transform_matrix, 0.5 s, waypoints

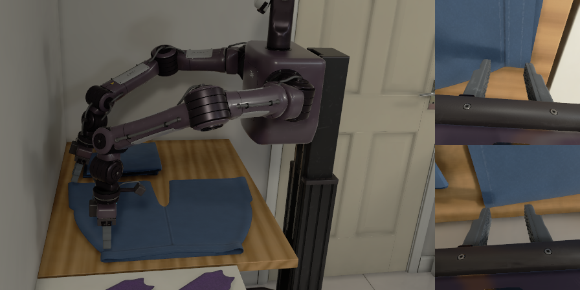R 677 -159 54, 33 0 -94, 0 100 0, 44. L 571 247 52, 2 0 -100, 0 100 0, 44. Base. Camera 551 1460 813, -20 -91 -37, -98 20 6
right matrix: -0.943 0.003 0.334 0.677 0.003 1.000 0.000 -0.159 -0.334 0.001 -0.943 0.054; gripper: 0.044
left matrix: -1.000 0.003 0.020 0.571 0.003 1.000 -0.003 0.247 -0.020 -0.003 -1.000 0.052; gripper: 0.044
base: 0.000 0.000 0.000

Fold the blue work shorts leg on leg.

right matrix: -0.941 0.002 0.337 0.692 0.002 1.000 0.000 -0.158 -0.337 0.001 -0.941 0.019
left matrix: -1.000 0.003 0.001 0.576 0.003 1.000 -0.001 0.246 -0.001 -0.001 -1.000 0.017
